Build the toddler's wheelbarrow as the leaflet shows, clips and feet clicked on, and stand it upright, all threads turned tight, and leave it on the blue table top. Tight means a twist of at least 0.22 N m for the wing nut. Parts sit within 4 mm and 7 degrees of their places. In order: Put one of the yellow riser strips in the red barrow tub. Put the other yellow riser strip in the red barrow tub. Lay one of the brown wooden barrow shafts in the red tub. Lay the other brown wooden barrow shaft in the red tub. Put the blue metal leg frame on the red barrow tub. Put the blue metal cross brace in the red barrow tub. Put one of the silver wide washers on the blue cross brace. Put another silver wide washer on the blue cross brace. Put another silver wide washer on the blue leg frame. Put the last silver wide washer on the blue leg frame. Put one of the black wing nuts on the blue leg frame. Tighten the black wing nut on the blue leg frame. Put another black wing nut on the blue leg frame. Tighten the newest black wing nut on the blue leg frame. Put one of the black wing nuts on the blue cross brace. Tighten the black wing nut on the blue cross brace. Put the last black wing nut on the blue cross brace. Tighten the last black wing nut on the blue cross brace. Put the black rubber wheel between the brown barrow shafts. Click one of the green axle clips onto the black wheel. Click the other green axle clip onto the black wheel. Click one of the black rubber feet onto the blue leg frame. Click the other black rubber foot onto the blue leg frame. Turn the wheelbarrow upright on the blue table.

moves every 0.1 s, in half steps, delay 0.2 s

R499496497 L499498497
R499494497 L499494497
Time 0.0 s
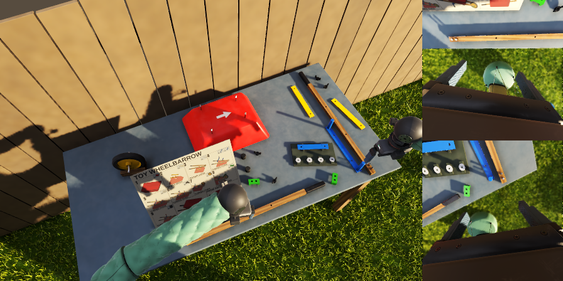C560 R651772380500600500599500513110e746735298 L506764322500600500599500513110e403728252

R499486497e493494510 L499488497e503492506
R501478498e493484510 L499478497e503484508
R501468498e493472510 L499468497e504476509
R499460497e493464510 L501460498e503466508
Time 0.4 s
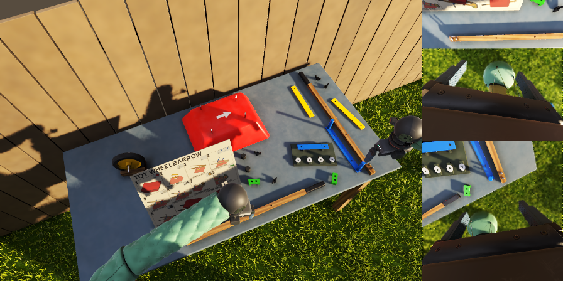C560 R651771380500600500599500513110e746734298 L506763322500600500599500513110e403727252

R499452497e493458510 L501452498e504456509
R499442497e491452509 L499442497e504450509
R501436498e491452509 L499438497e504452509
R499440497e490454511 L499440497e504454509
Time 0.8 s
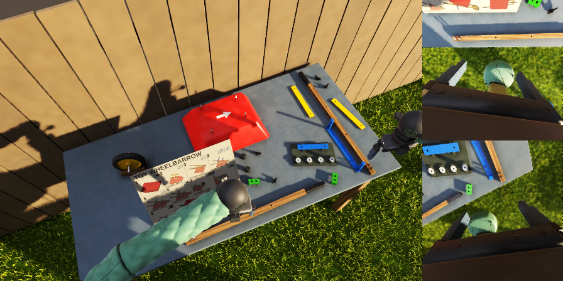C560 R651762380500600500599500513110e746726298 L506754322500600500599500513110e403719252

R499448497e491454509 L501448498e504456509
R499462497e493466510 L499462497e503466506
R501466498e493472510 L499468497e503472508
R499458497e493466510 L499458497e504466509
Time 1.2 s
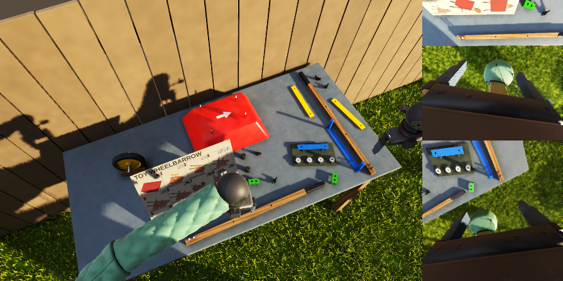C560 R651751380500600500599500513110e746715298 L506743322500600500599500513110e403708252

R499450497e493458510 L501452498e504458509
R499452497e491458509 L499452497e504458509
R499454497e491460509 L499454497e503460508
R499454497e490460511 L499454497e504460509
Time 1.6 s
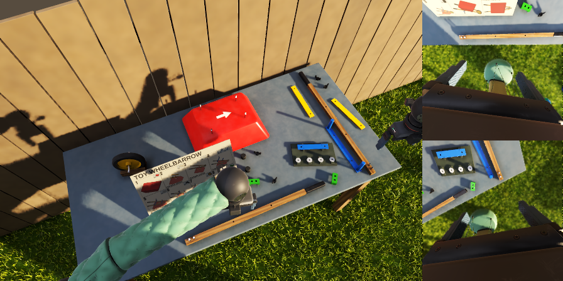C560 R651742380500600500599500513110e746707298 L506735322500600500599500513110e403700252

R499450497e490456511 L501452498e504456509
R499456497e493460510 L499456497e504460509
R501452498e493460510 L499452497e504460509
R501452498e492458511 L499454497e504460509
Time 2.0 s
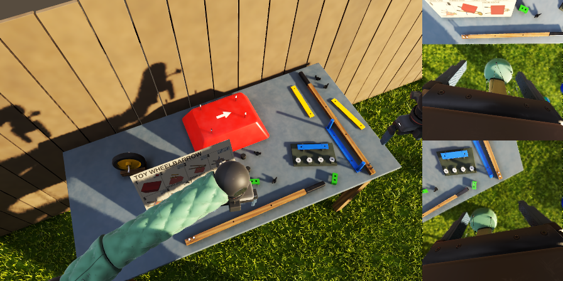C560 R651733380500600500599500513110e746698298 L506725322500600500599500513110e403691252

R499448497e490456511 L501450498e503456508
R499452497e490458511 L499454497e504458509
R499454497e490460511 L499452497e504460509
R499460497e490464511 L499460497e504466509
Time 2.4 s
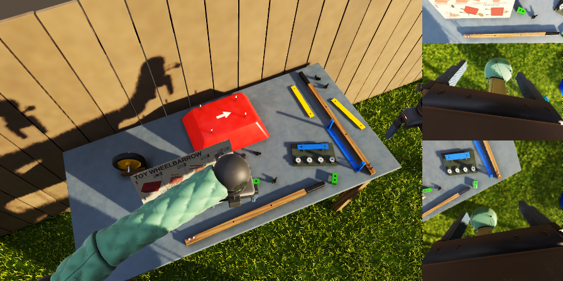C560 R651724380500600500599500513110e746688298 L506716322500600500599500513110e403681252

R499464497e490470511 L499464497e504470509
R499462497e490470511 L499464497e504470509
R499462497e490470511 L499464497e504470509
R499468497e492472511 L499470497e504472509
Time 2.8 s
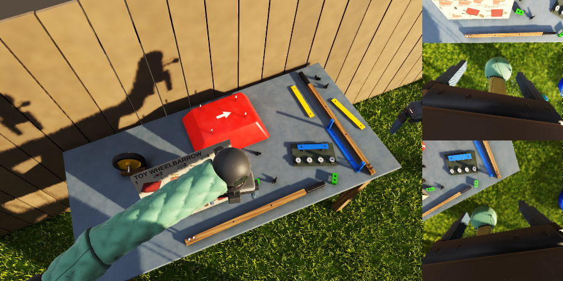C560 R652716380500600500599500513110e746680298 L506708322500600500599500513110e403673252

R499478497e493476510 L500478496e503476508
R499486497e493486510 Le504486509
L499494497
hold
